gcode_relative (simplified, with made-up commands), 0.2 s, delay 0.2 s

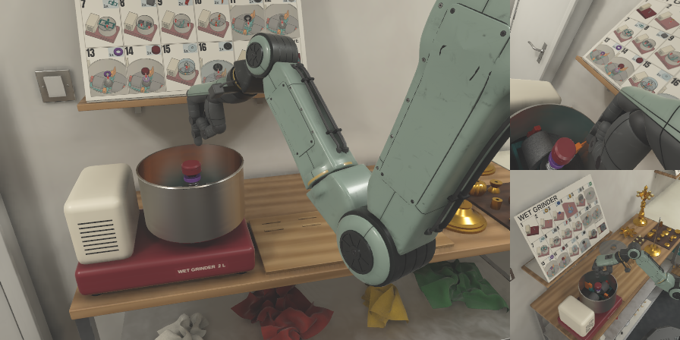R 597 -219 278, 29 -1 -96, 91 -31 28, 0, tips 28 53 97, 23 58 149, 8 52 90, -13 48 80. Base. Camera 115 381 562, 45 -78 -43, -87 -49 -3

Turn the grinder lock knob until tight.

G91 G1 X-0.4 Y-1.9 Z-21.6 A0.2 B-0.4 C2.1 S0.0
